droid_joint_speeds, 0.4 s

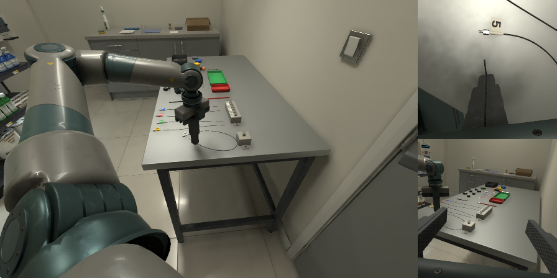R joints 41 25 -7 125 -93 71 -7, 565 -67 263, 31 94 -10, 95 -32 -6, 128. L joints -45 104 40 118 -84 80 130, 465 475 27, 0 0 -100, 100 6 0, 0. Torso joints 604. Camera 115 61 489, 55 53 -64, 69 -72 0

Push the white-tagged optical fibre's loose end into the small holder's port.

[0.00, 0.00, 0.00, 0.00, 0.00, 0.00, 0.00, 0.00, -0.03, 0.13, 0.05, 0.16, 0.04, -0.06, -0.46, 0.99, -0.001]
